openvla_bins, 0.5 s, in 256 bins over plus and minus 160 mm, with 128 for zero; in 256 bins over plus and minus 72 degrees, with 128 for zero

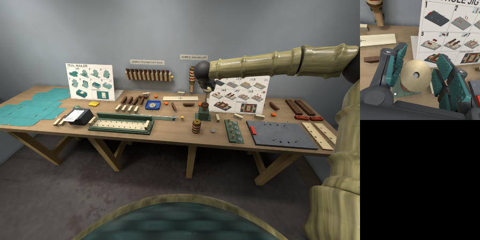R 181 -217 786, 32 3 95, 90 30 -32, 54. Base. Camera 656, 0 -72 -70

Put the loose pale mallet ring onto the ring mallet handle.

128 135 133 128 128 128 101 128 128 128
